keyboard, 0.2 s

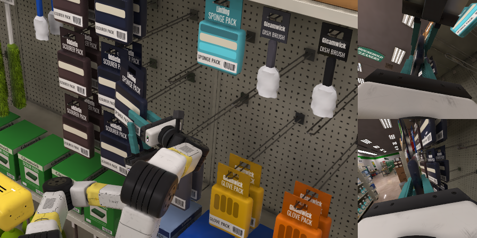R -95 904 1557, -62 -3 78, 78 0 62, 28. L -99 948 1562, -20 -95 25, 78 0 62, 28. Camera 2274, 2 51 86, 100 -3 0

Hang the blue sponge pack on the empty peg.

R> a1 z27 L> x4
